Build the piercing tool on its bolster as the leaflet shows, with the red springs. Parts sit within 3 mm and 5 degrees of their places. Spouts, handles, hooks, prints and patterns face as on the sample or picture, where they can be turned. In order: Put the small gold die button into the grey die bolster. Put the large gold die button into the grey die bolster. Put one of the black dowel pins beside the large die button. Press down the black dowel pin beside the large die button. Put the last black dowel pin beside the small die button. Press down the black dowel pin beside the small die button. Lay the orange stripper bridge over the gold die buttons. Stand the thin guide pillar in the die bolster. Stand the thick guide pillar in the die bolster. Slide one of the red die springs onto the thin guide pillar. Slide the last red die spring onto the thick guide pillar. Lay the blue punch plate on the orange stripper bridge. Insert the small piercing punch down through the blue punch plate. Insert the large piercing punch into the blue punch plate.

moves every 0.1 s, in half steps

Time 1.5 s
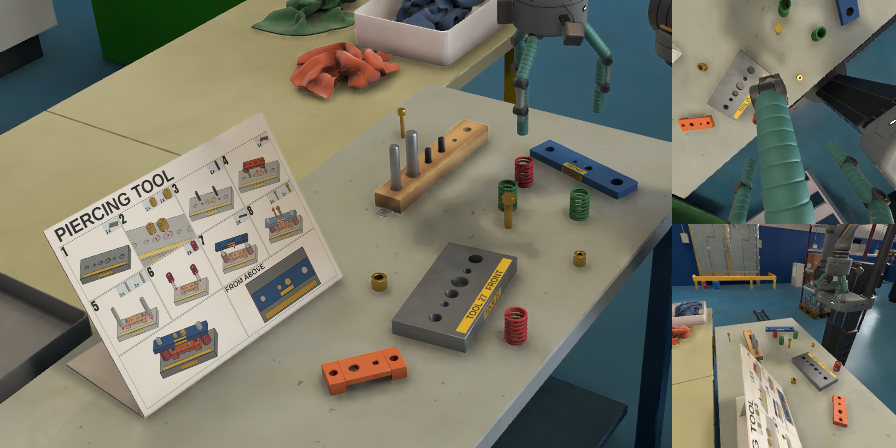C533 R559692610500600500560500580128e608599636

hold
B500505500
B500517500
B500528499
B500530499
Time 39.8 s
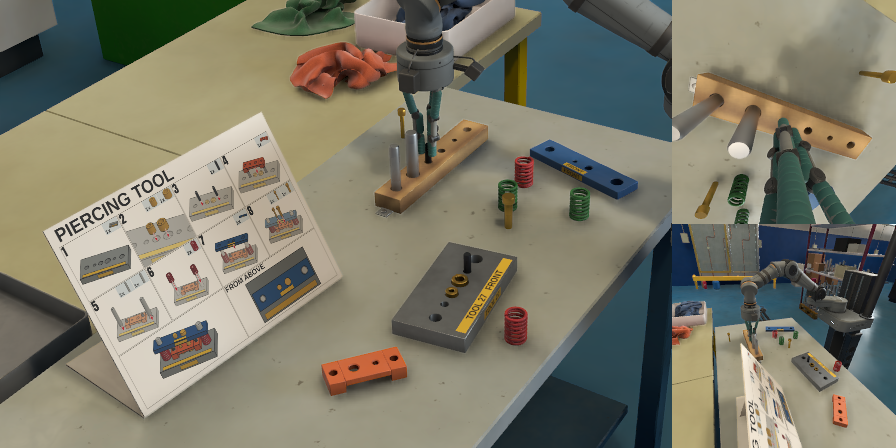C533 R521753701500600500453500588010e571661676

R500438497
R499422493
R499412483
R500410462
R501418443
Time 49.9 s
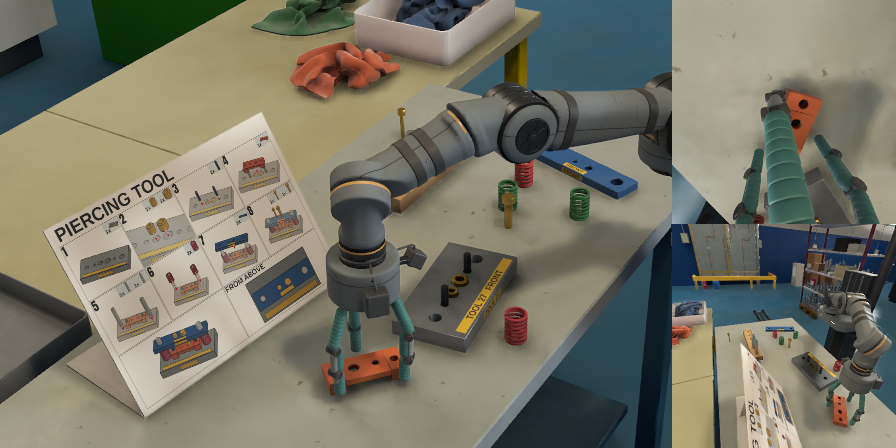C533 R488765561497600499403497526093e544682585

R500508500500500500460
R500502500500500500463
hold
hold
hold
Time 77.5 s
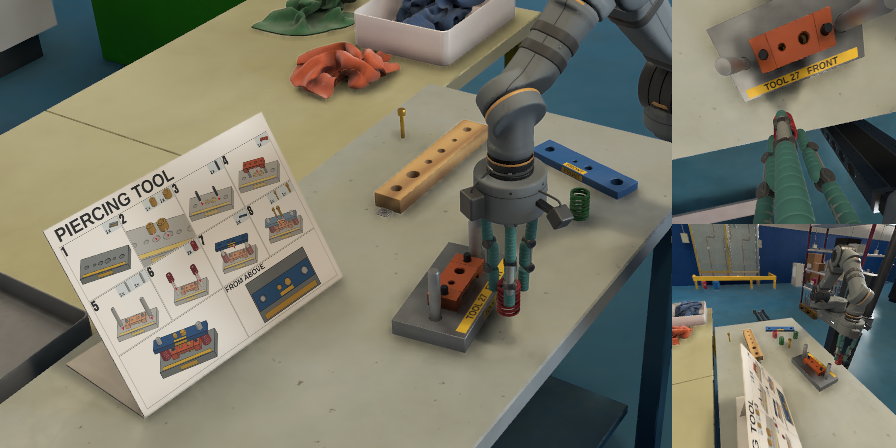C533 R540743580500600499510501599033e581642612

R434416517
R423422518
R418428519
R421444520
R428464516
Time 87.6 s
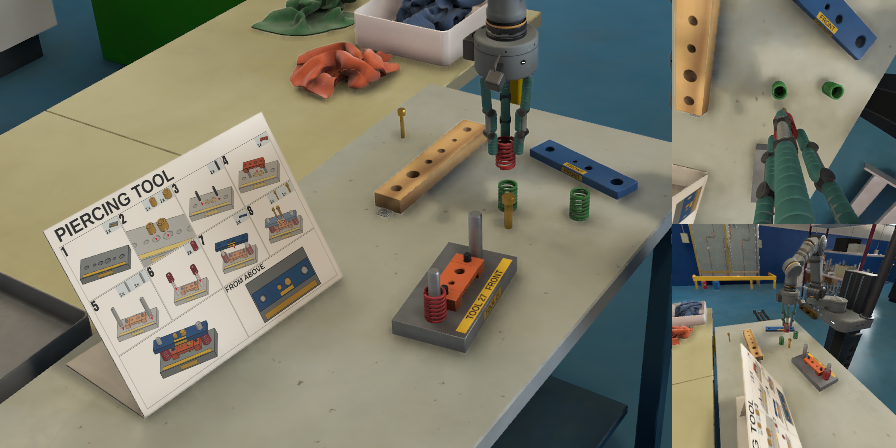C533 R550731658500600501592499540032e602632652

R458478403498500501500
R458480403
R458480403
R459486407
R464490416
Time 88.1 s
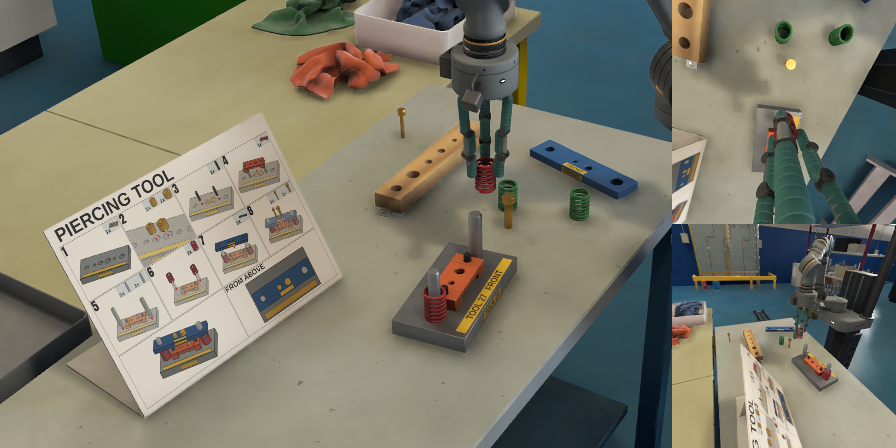C533 R538726632500600500592500540032e593633640

R473498437
R484506461
R493506482
hold
hold
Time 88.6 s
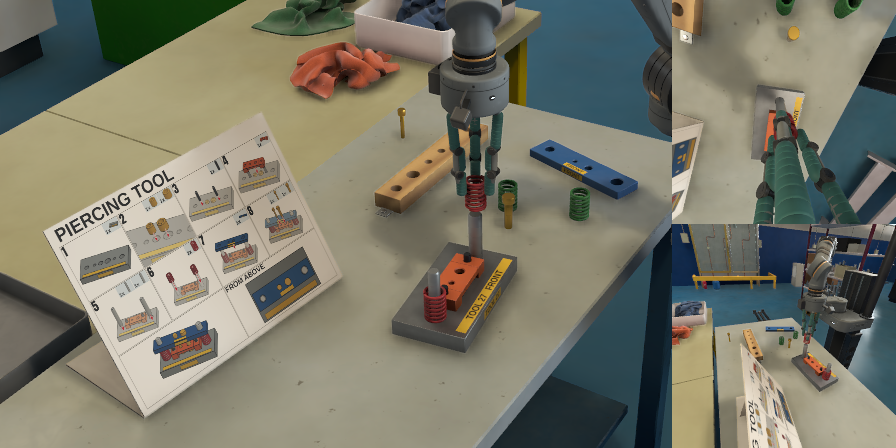C533 R534727622500600500592500540032e589634635

hold
R498508501
R498518501
R500522500
R500522500498500501500
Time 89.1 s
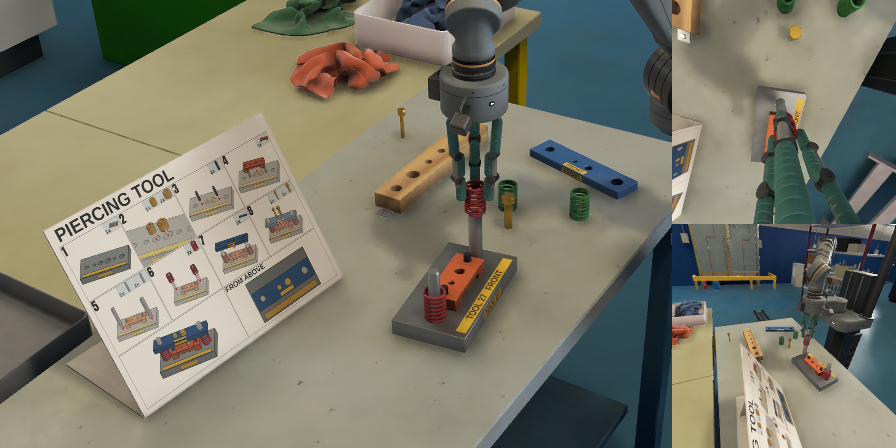C533 R534730622500600500592500540032e587634635

R501530502
R501538502
R500544500
R499546498e483518501
R500546500
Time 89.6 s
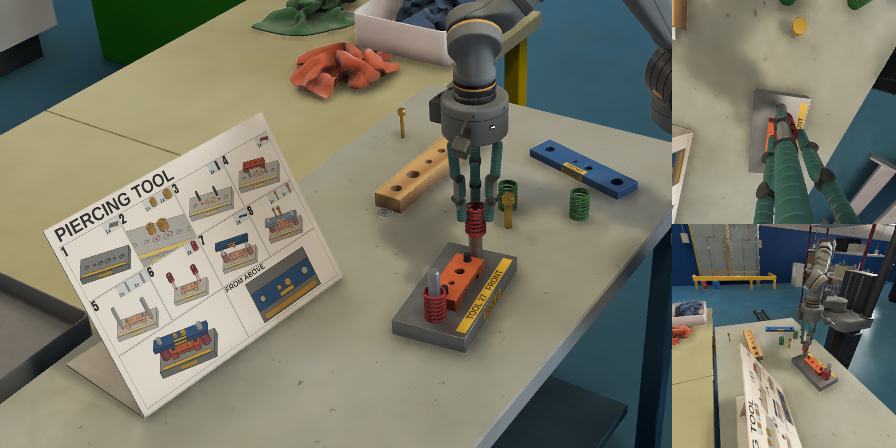C533 R534740622500600500592500540032e584637635

R501544502
R500540500
R500538500
R500530500
R500520500
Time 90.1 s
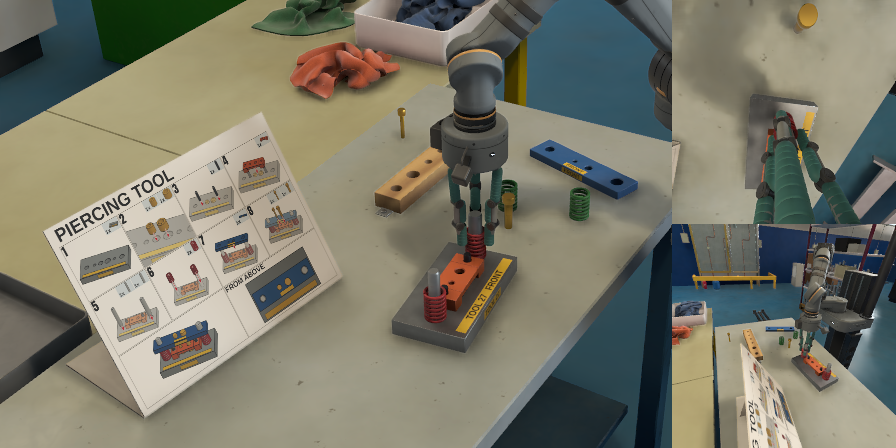C533 R534751623500600499592500540032e580641634

R500510500
hold
hold
R500502500499500498515
R500500500
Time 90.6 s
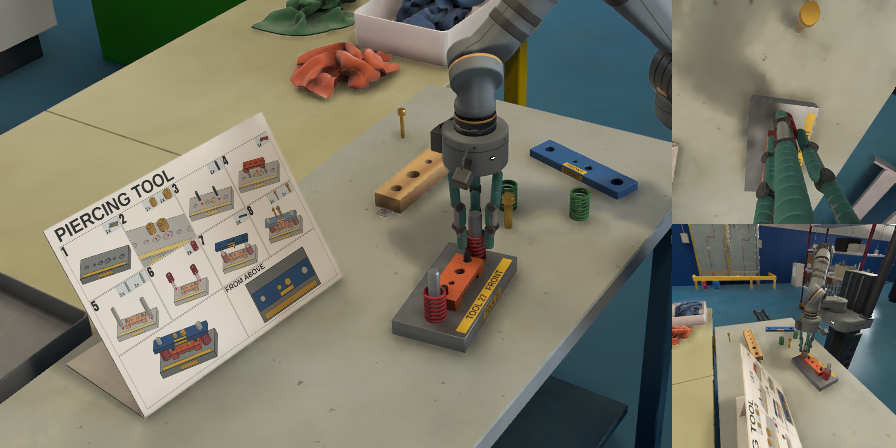C533 R534752623500600499592500540033e579642634

hold
hold
hold
hold
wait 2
R500482500
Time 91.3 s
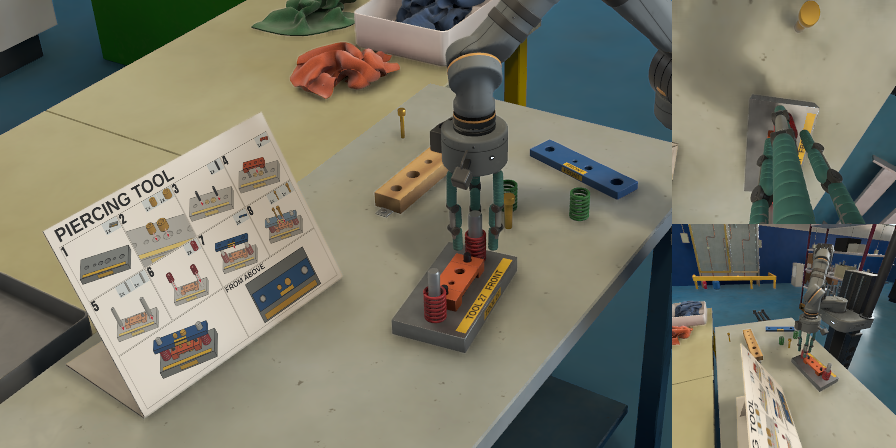C533 R534752623500600499592500540048e579642634

R501466502
R501460504
R502466512500502500540
R503482533500504500540
R507496561502510499540
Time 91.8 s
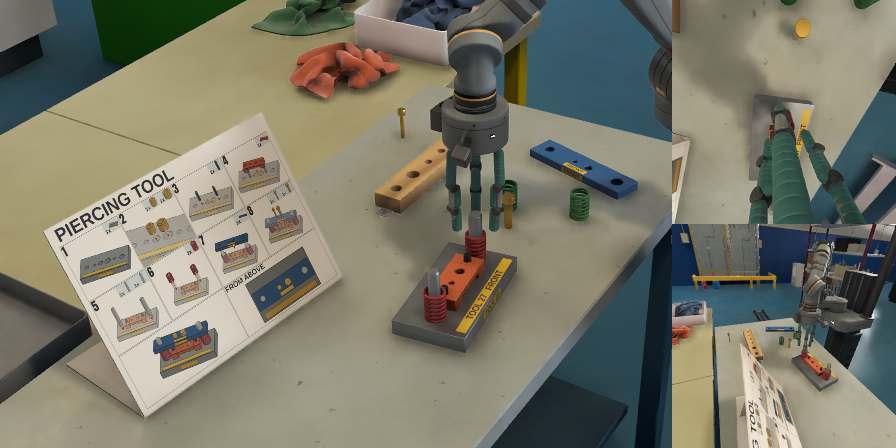C533 R535744626500600499592501539054e583638637

R510504587502518499540
R511508601500524500540
R514510607500526500533
R517508604500528500500
R525510603500528500500
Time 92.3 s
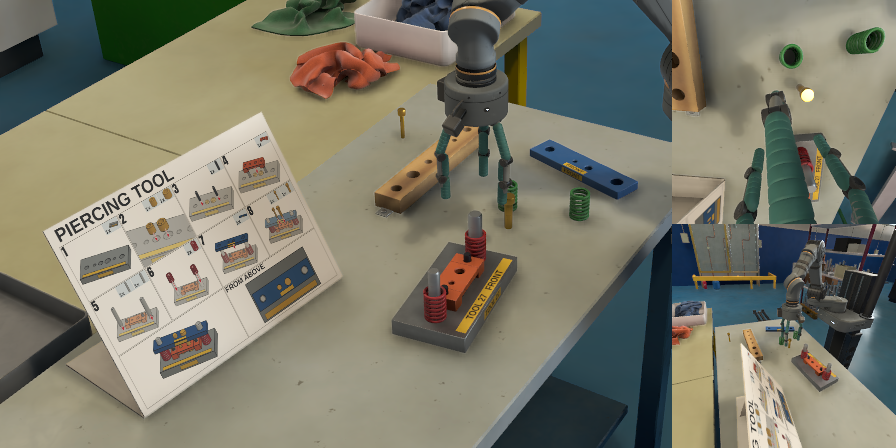C533 R538746652500600499598500518097e587638650

R534510601500528500500
R548510595503528500500
R561510587503528500500
R573510575500528500500
R582510565500528500500
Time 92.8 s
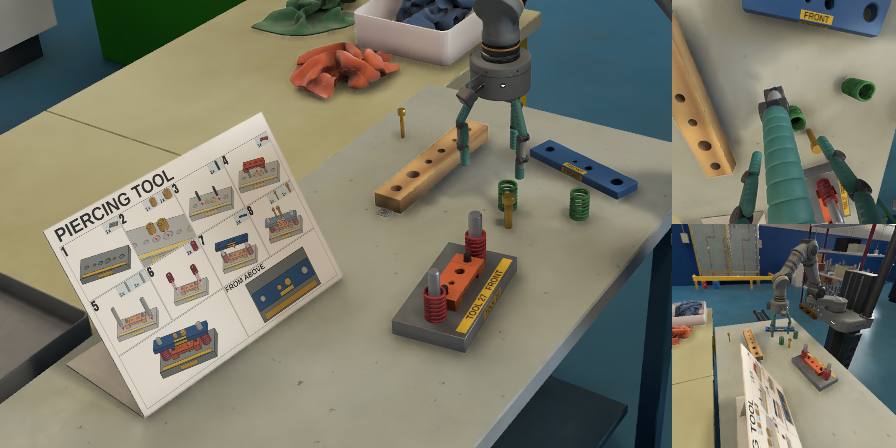C533 R552748676499600499600500492103e596637663

R589510554502526499500
R595510545502528499500
R600514538500528500500
R600518535500526500500
R593526533502522499500e551500523
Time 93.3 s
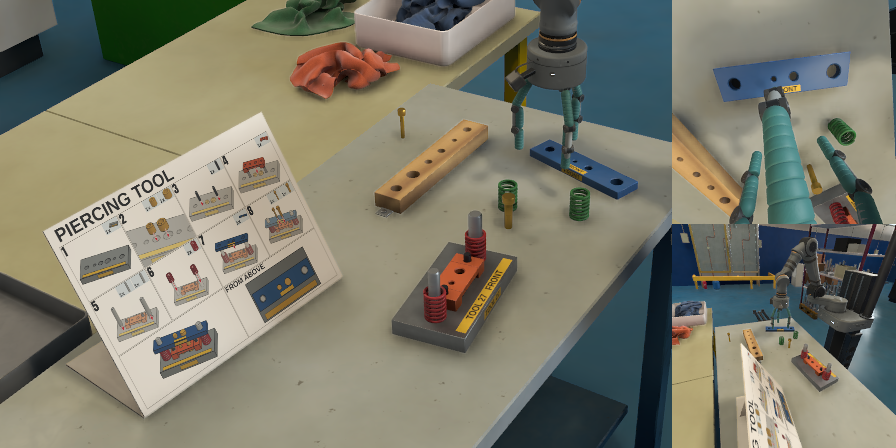C533 R578752688499600499594501467103e612634669

R579532529500516497500
R553534519
R526532510
R508520504
hold
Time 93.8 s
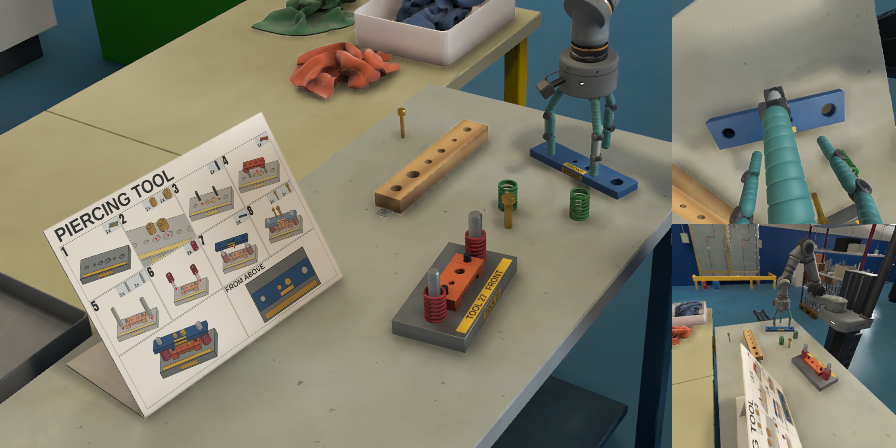C533 R590760693500600499592500460103e616636675

hold
hold
R492512503500502500500
R487522506503502500500
R488528504
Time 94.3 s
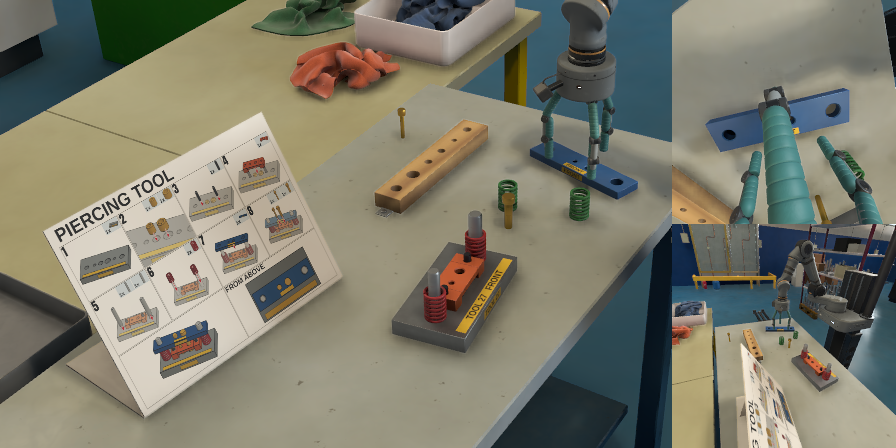C533 R589762693500600500591500460103e614638676

R494526502500500500460
R498518501500500500460
R501508502500500500460
R502502499500500500464
hold
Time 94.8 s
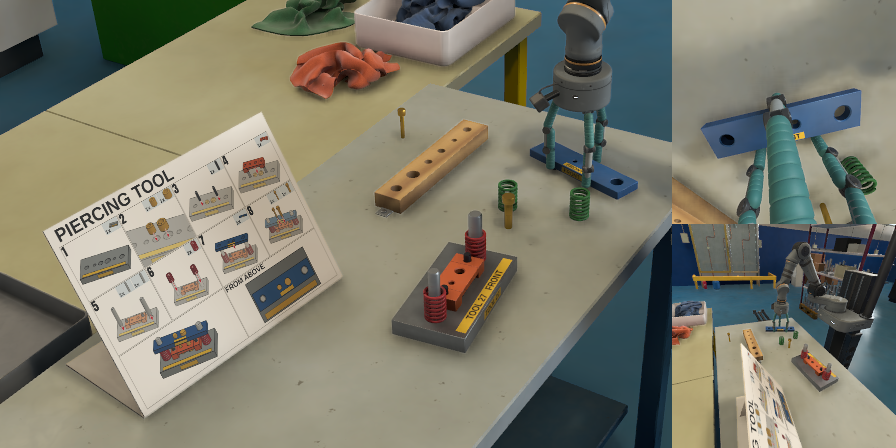C533 R588766694500600500591500460081e610640678

hold
hold
hold
hold
R502482499
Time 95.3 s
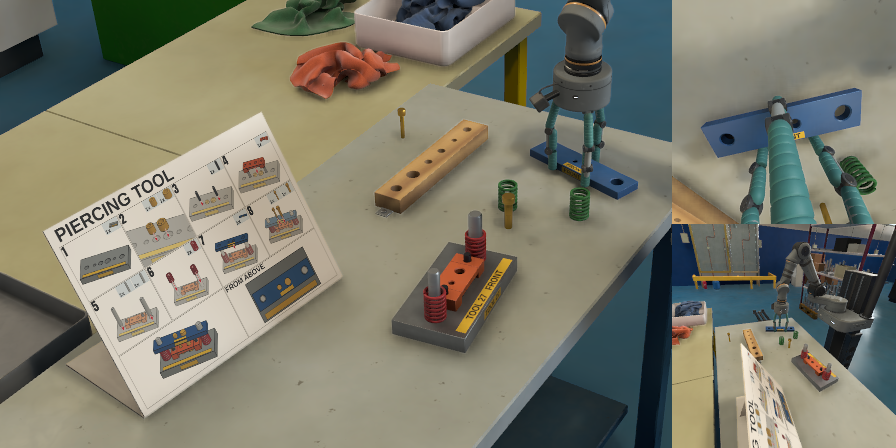C533 R588766694500600500592500460076e610640678

R500462497500498500500
R488432489501490502500
R479404473503478500500
R468406457503466500500
R461426444501456502500
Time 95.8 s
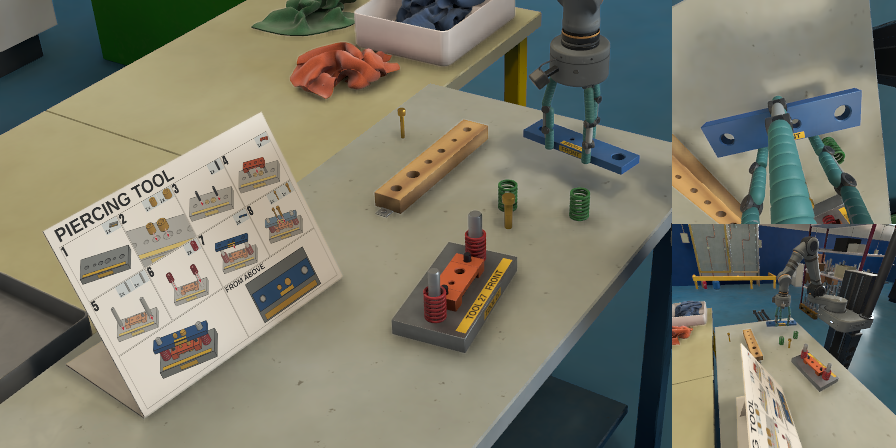C533 R585750688500600500597500474076e619632668

R455446437500452500500
R452454433500450500500
R450462427500450500500
R450468425501452502500
R451472426501452502500
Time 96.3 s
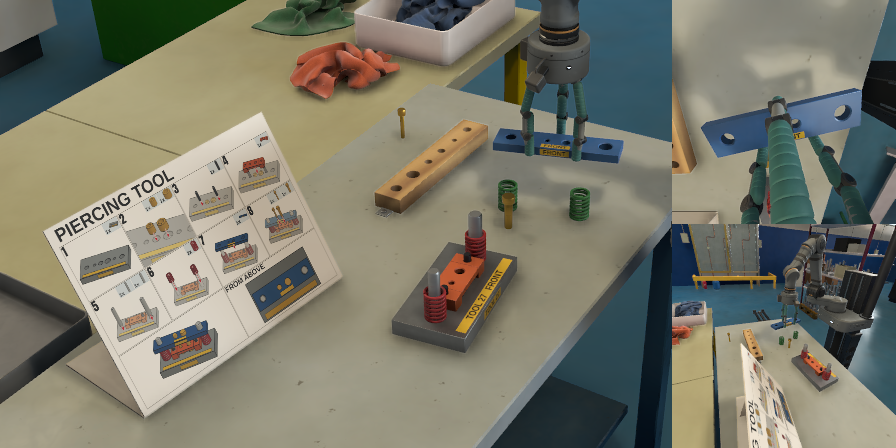C533 R573741670500600500598500519076e617630658

R450474427500452500500
R451476426500452500500
R450476425501452502500
R451476426501452502500
R451476426500452500500
